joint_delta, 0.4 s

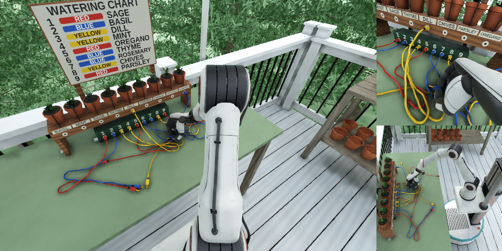R joints 35 33 107 54 49 -95, 613 -167 -1, -2 41 -91, 100 4 -1, 0, tips 25 48 154, 27 77 156, 9 62 93, -14 58 83, -30 58 75. Torso joints 471. Base. Head -33 44. Camera 9 111 722, 61 -39 -69, -54 -84 0

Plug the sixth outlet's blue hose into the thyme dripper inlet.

R498495503501499500500t500507499i501495498m500502499r500502498l501500499 B500500500
